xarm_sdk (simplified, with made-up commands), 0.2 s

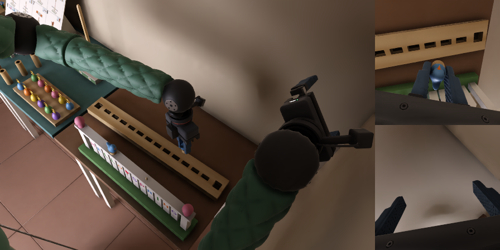R 705 -357 499, 95 -1 -32, -21 -77 -61, 110. L 634 -86 148, -5 -19 -98, -28 -94 20, 23. Camera 257 -351 919, 47 33 -82, 63 -78 5
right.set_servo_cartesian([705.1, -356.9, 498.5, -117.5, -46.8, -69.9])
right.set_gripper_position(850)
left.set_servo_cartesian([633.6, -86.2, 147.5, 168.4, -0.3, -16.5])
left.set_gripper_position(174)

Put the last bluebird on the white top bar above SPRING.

right.set_servo_cartesian([705.0, -357.0, 498.5, -117.5, -46.9, -69.9])
left.set_servo_cartesian([595.1, -82.5, 164.2, 170.0, -0.3, -32.6])
left.set_gripper_position(3)
